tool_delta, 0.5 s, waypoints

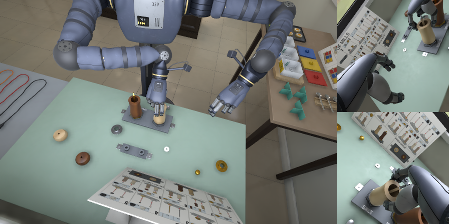R 15 583 409, 1 100 0, -12 0 -99, 44, tips 15 17 124, 24 76 125, 7 76 125, -10 43 56, -22 41 51. L 252 519 379, 0 100 0, 76 0 65, 66, tips 15 -6 124, 24 -87 125, 7 -87 126, -10 -40 66, -21 -39 60. Base. Camera 711, 7 83 55, 100 -9 0

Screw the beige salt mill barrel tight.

R500500500500499511485t502521496i499490498m500490497r500500500l500500500 L500500500500500501501t501500500i500499500m500500500r500500500l500500500 B500500500
